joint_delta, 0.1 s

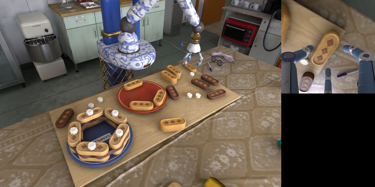R joints -50 38 0 107 0 35 -34, 353 342 59, 0 -1 -100, 10 99 0, 86, tips 0 -51 147, 44 26 147, -44 25 147. Torso joints 512. Base. Camera 1100 -638 706, -64 45 -62, 58 81 -1

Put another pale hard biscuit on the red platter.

R499521498499503480510501t500500500i500500500m500501500 B500500500
